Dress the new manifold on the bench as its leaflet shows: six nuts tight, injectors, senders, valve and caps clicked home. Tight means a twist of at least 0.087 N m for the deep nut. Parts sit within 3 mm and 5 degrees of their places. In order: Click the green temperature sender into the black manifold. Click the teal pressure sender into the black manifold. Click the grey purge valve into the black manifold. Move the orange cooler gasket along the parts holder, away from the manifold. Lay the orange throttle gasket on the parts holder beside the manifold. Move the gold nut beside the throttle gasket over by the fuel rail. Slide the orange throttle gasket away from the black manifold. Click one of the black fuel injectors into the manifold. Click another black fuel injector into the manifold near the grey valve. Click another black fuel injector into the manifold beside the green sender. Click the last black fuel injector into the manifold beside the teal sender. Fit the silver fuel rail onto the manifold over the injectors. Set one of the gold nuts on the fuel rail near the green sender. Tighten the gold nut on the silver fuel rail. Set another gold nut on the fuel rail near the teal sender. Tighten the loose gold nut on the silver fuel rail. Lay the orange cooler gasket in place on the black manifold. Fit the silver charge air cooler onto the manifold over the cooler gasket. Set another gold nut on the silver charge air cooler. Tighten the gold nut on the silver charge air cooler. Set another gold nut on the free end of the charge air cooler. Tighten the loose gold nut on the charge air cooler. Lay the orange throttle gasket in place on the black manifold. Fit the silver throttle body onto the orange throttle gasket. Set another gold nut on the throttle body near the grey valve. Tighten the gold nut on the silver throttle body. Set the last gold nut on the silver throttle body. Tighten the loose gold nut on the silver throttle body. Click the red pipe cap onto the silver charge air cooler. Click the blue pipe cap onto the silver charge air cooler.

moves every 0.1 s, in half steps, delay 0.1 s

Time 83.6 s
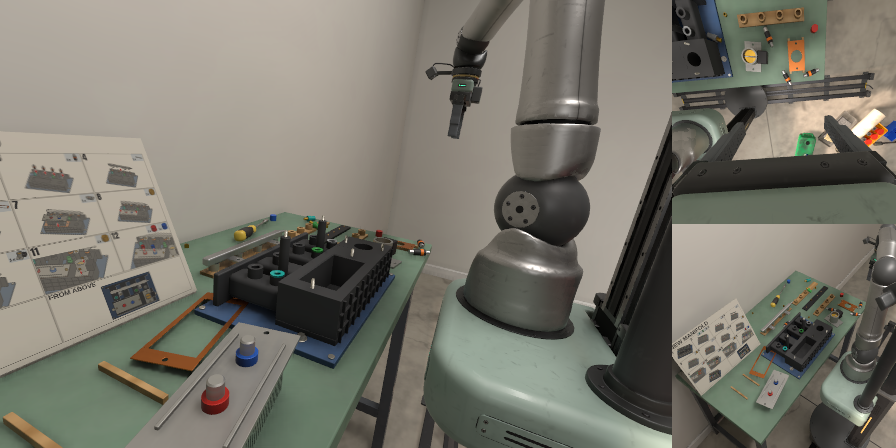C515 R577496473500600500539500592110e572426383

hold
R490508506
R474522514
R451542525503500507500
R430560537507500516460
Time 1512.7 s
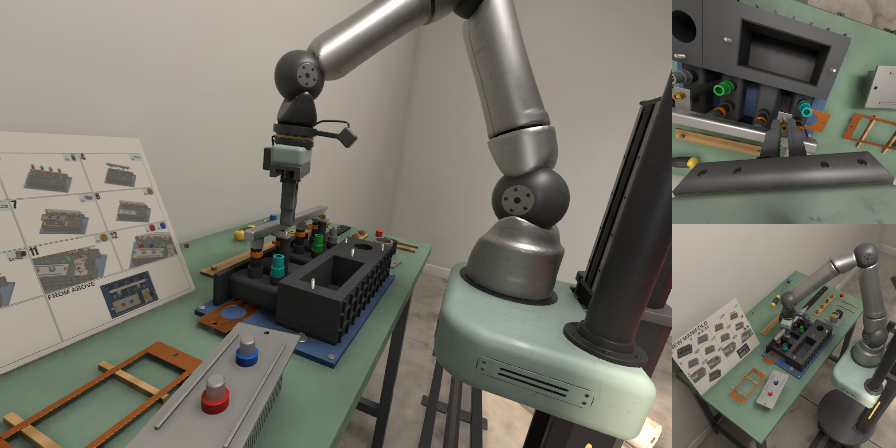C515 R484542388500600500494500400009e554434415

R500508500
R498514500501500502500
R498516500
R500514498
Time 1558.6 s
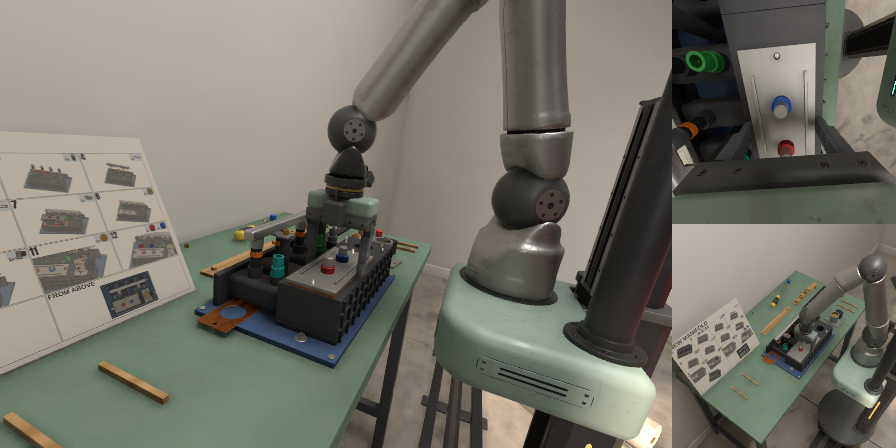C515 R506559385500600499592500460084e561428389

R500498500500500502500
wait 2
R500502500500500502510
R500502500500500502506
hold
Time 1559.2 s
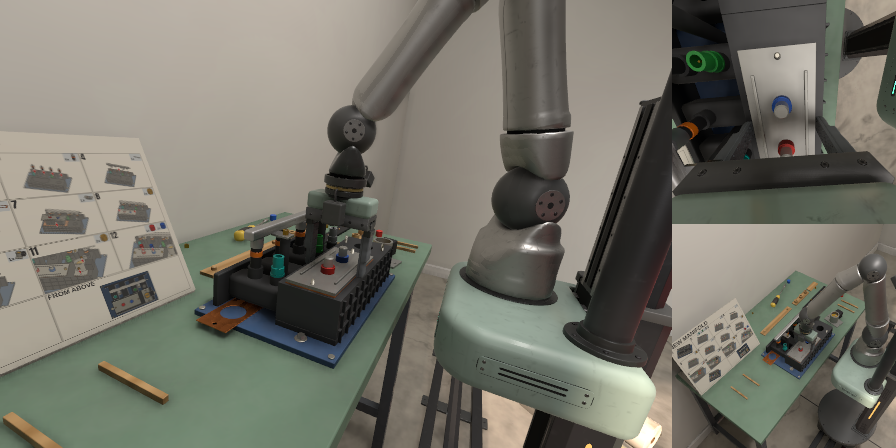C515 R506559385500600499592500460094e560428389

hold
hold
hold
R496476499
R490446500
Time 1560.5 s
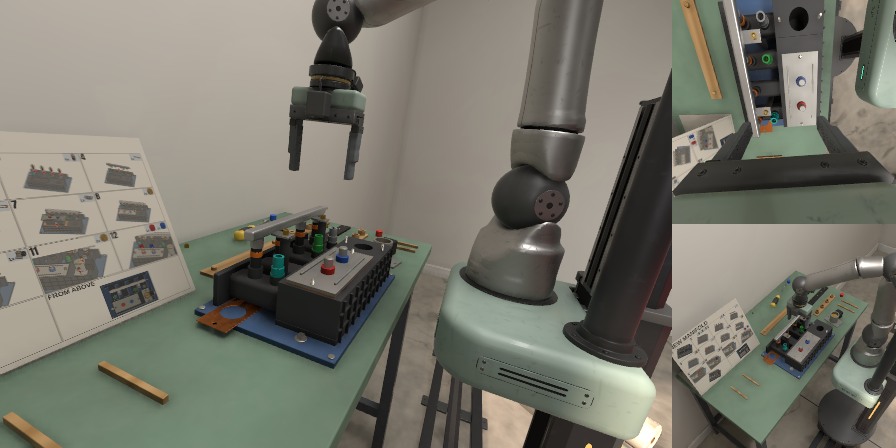C515 R495516389500600499592500462085e580425391

R470386542500484500464
R470388548500482500500
R472394559500482500500
R471400569502482499500
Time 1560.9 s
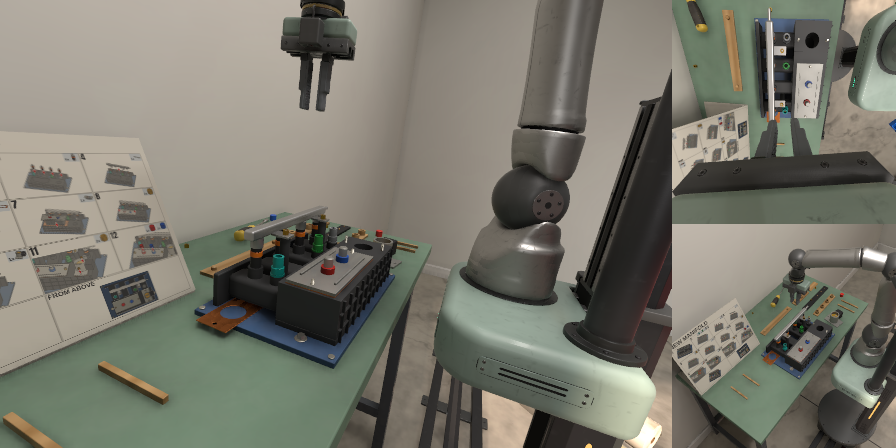C515 R489491397499600499596501472018e579425392

R475412582502484499500
R478426595500484500500
R484450611500484500500
R490478621500484500500
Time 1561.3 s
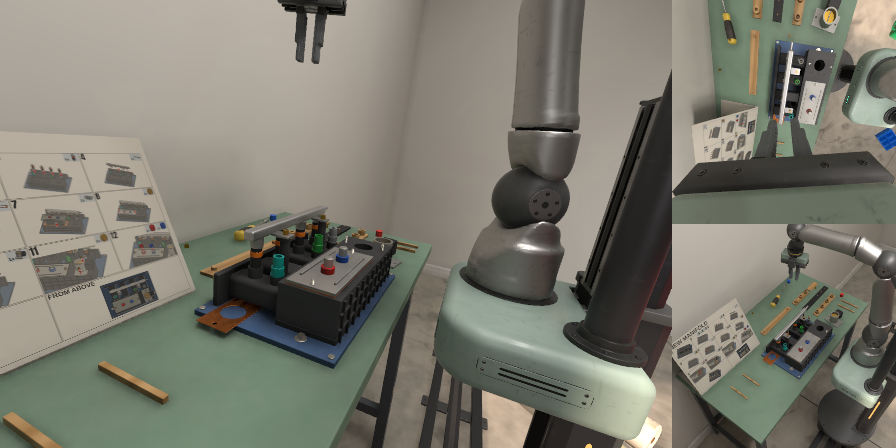C515 R484471415499600499599501484018e571426394

R497516618500484500500
R505550610502482500500
R513578595502482500500
R516594580502482500500
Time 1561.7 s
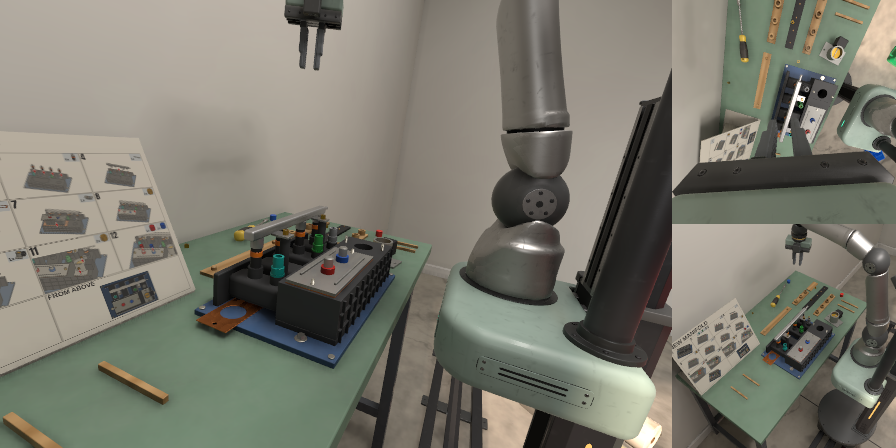C515 R483473440499600499600501497018e563428400

R518606564500482500500
R519612550500482500500
R520616539502482500500
R519620531502480500500
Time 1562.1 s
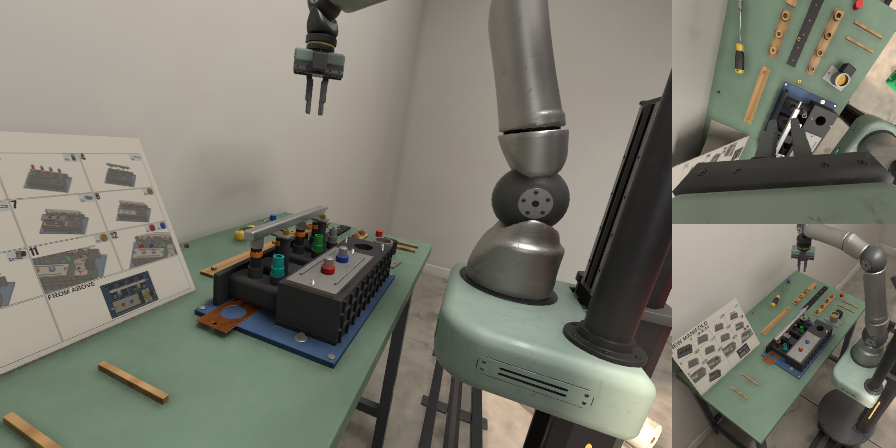C515 R487496455500600499599501511018e561429403

R521620523502480500500
R521620517500482500500
R522622511500484500500
R521622507502484500500
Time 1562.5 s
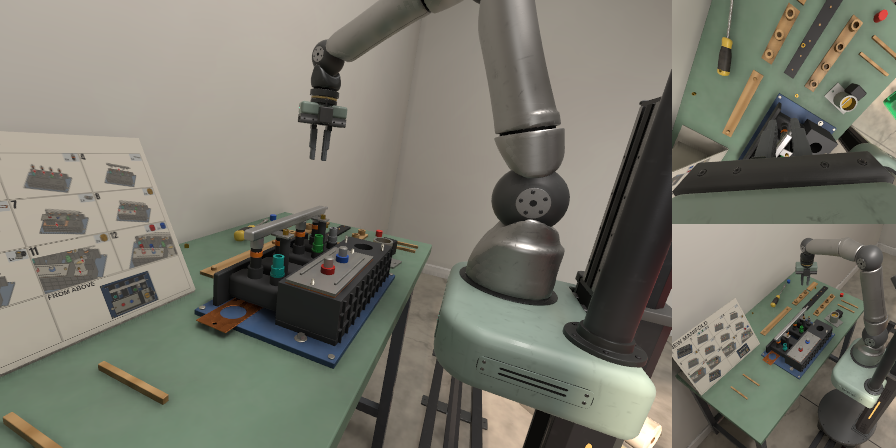C515 R491522460500600499597501525018e557431407

R524622502502490500500
R524622495500494500500
R525620491
R525612489
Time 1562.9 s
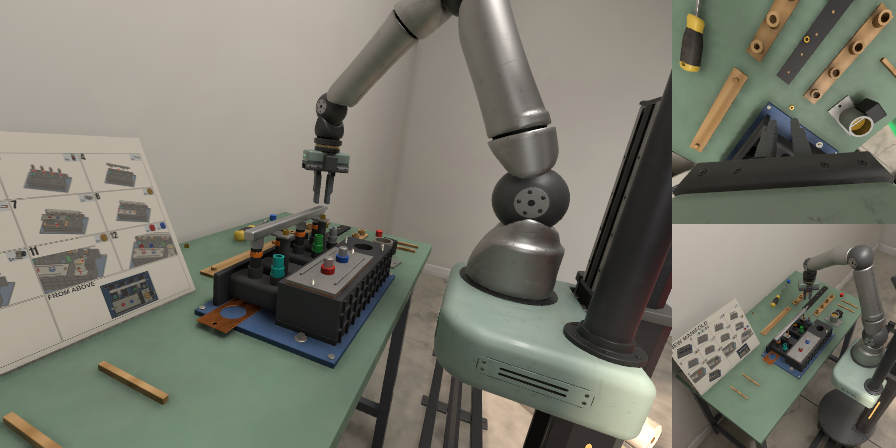C515 R497550461500600500594500534018e549435413

R521586489
R515558489
R510528492
hold
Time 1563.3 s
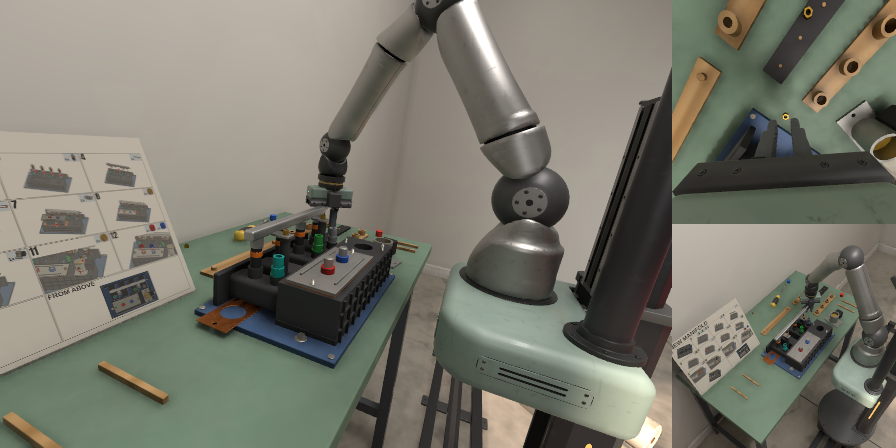C515 R501569458500600500594500534018e541440418

R500500500
hold
R500502500
R500514500
R498526500
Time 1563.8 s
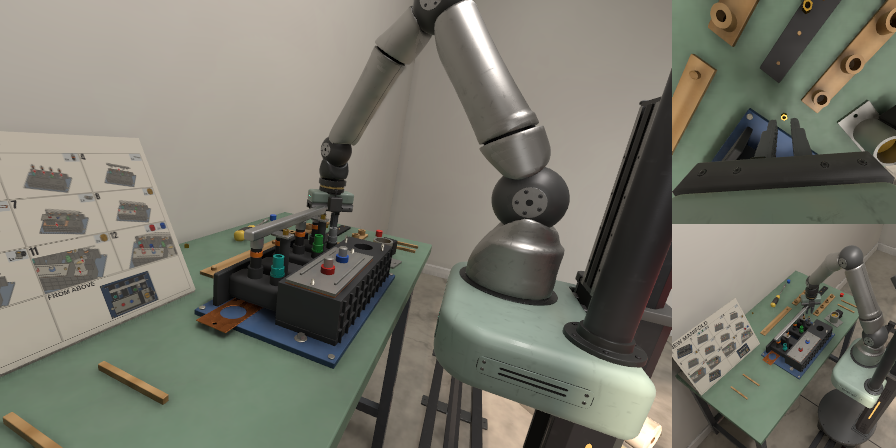C515 R502571458500600500594500534018e541441418

R498534501500498498500
R500534502
R500530500
R500524500
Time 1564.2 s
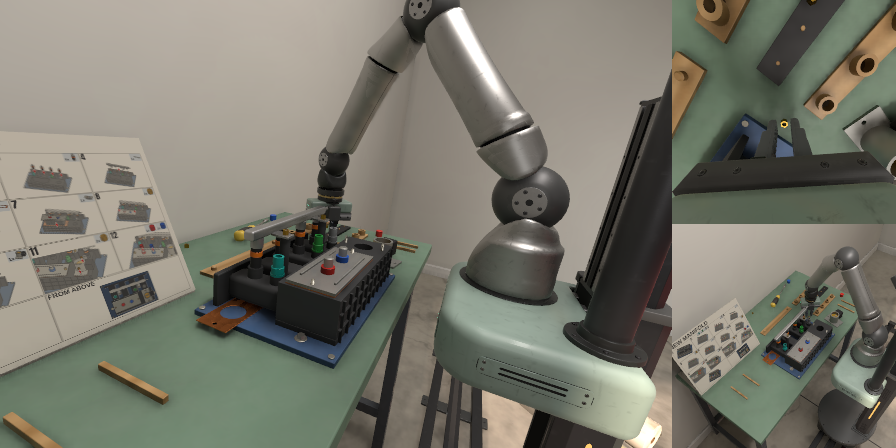C515 R501577458501600500594499535018e537444421

R500514500
R500504500
hold
R500500500500500500482
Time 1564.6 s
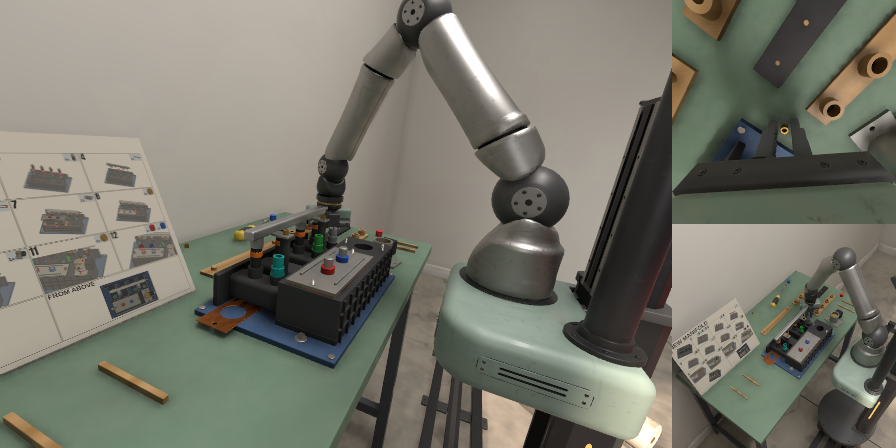C515 R501581458501600500594499535018e535446423

R500500500
hold
hold
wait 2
R490482506
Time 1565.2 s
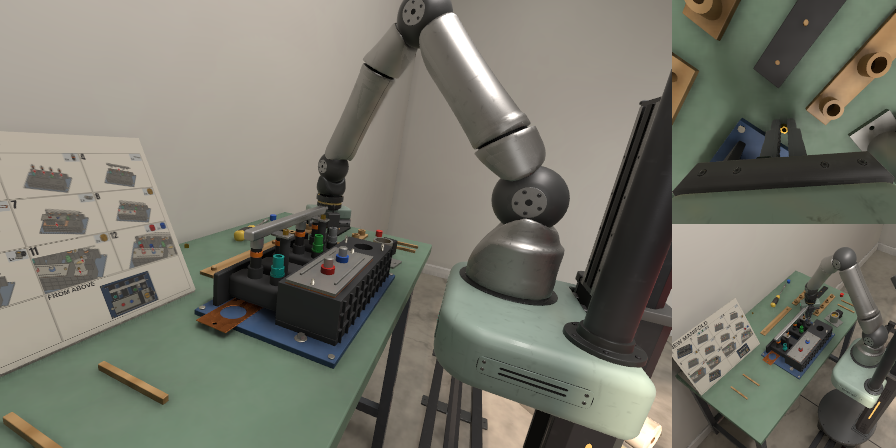C515 R501581458501600500594500535009e535446423

R476464513
R455442516
R434428511500498500500
R429422489500492500500
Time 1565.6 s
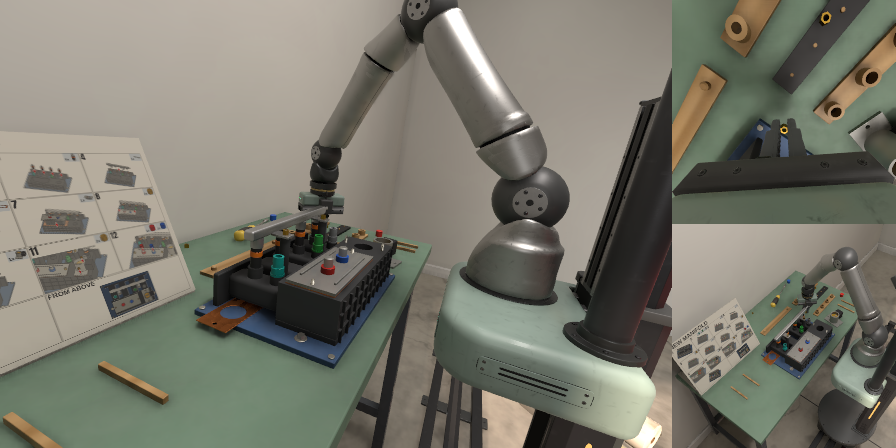C515 R494571461500600500594500535009e536444420

R436428467500480500500
R448442451500452502500
R458454443500428500500
R465462438500418500500
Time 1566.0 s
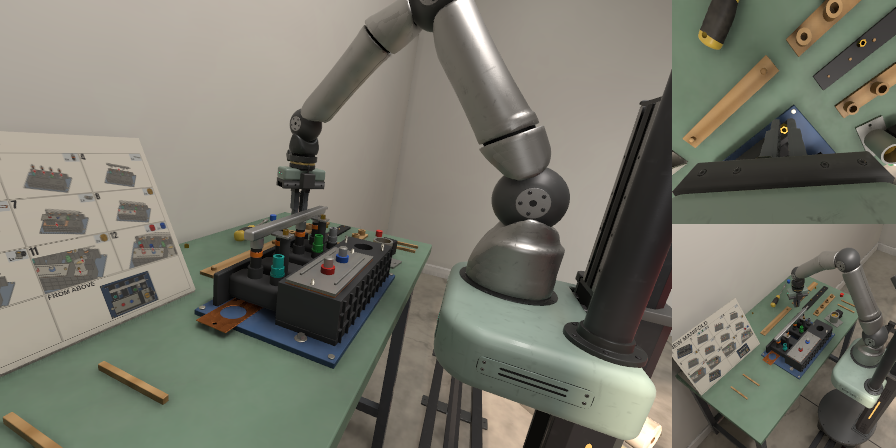C515 R481557453500600500581500558009e538441414

R470466434500414500500
R475470431500414500500
R478472425500414500500
R479474421500412500500
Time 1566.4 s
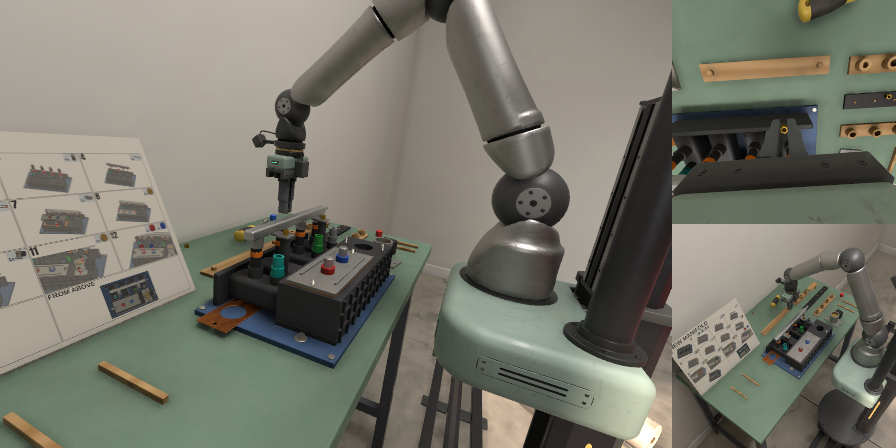C515 R475549438500600501529499596009e542438410

R484476418500412500500
R487478415500414500500
R490480411500414500500
R494484410500414500500
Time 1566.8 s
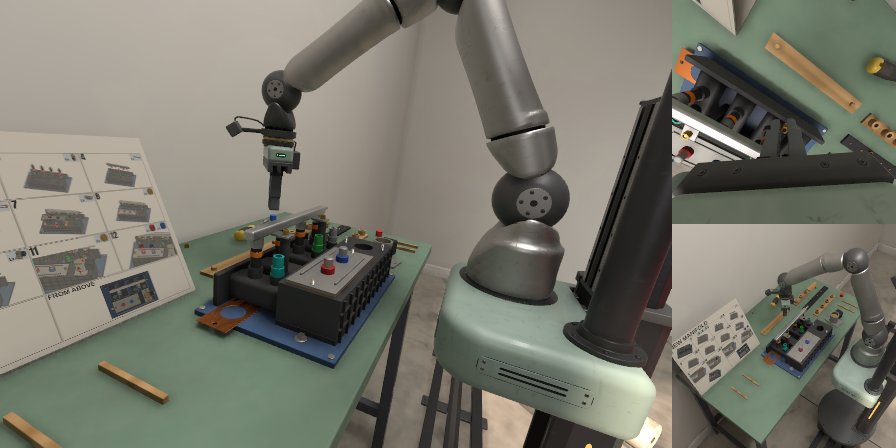C515 R471544420500600501464499593009e546435407

R497484409500414500500
R501486408500414498500
R505490407500414498500
R512494406498414500500
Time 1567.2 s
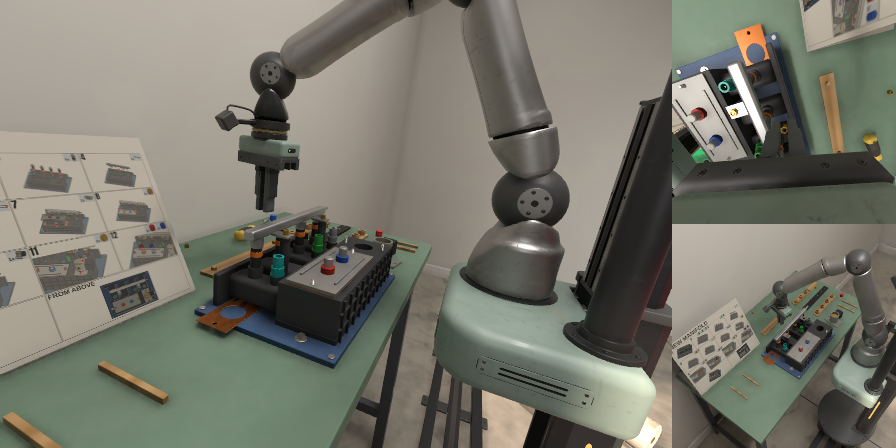C515 R471541400500600501414499551009e548434403

R518496408500412500500
R523500411500412500500
R529506412500416500500
R542514415500430500500
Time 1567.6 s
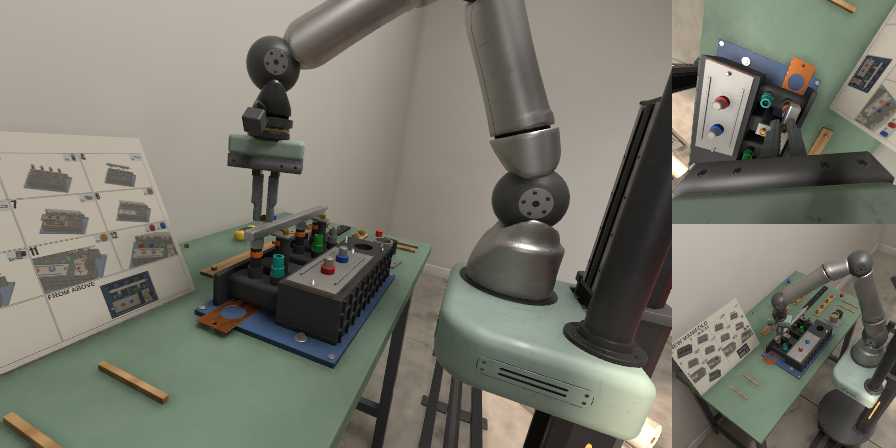C515 R476540379499600501401499487009e549433400

R558524419500448500500
R574540439500470500500
R582552466
R569546487
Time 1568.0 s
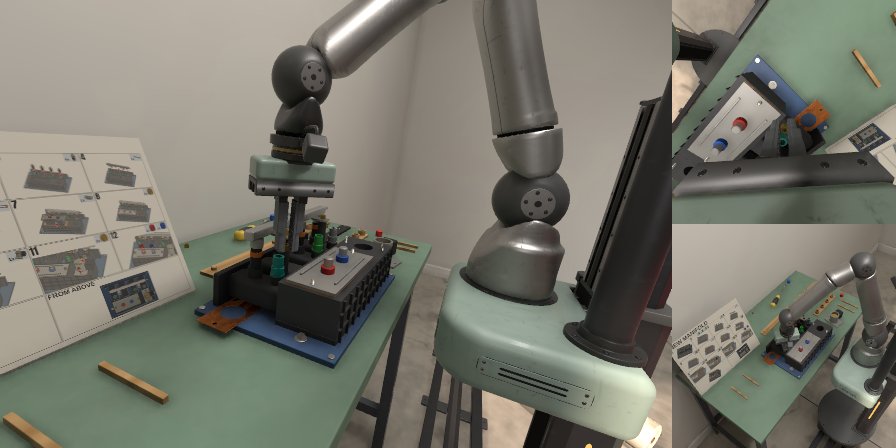C515 R489547364499600501411499455009e552431396

R547532501
R523518505
hold
hold
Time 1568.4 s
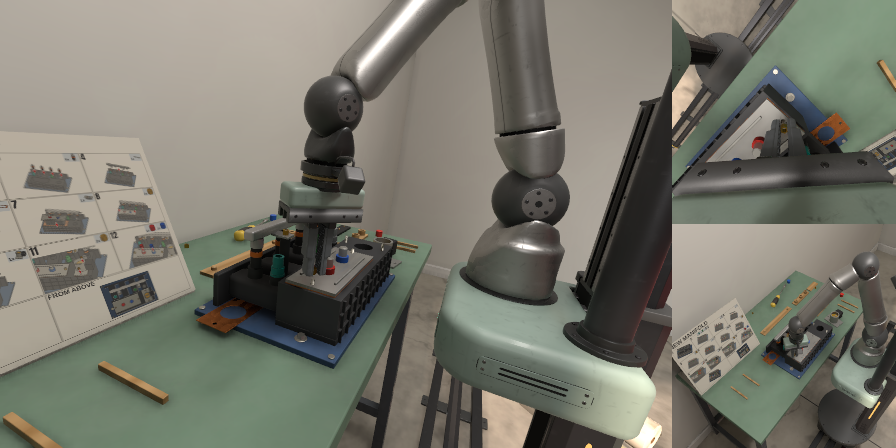C515 R498553364499600501410499455009e554430394

R500500500
hold
R502508500500500498500
R504514501
R502516500
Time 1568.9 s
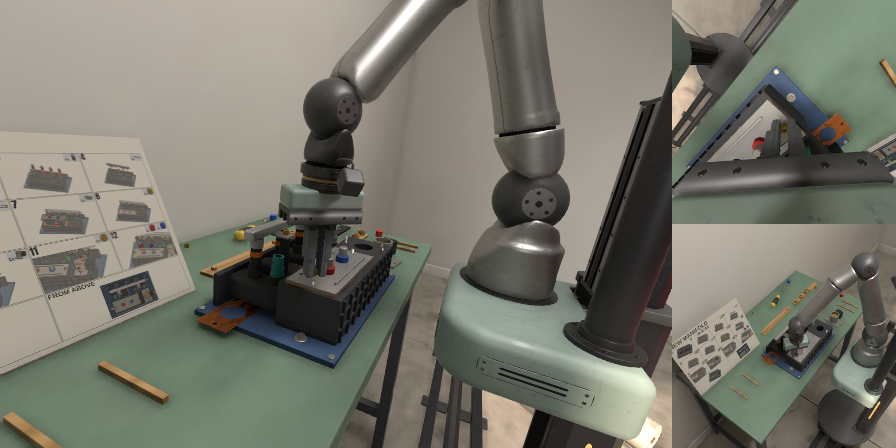C515 R498555364500600501410500456009e554431394

R502514500
R500508500
hold
R500502500
